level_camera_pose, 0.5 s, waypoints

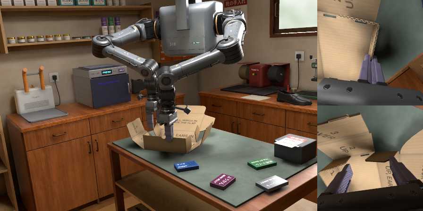R -47 429 1472, -1 100 -1, 44 2 90, 85. L 18 452 1298, -1 100 0, -42 0 -91, 3. Base. Camera 1359, -2 22 97, 100 7 0
R488607618499600499544502590085 L504613575499600500458500409003 B500500500

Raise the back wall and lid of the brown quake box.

R483609607498600497544503590082 L505615575499600500456500410000
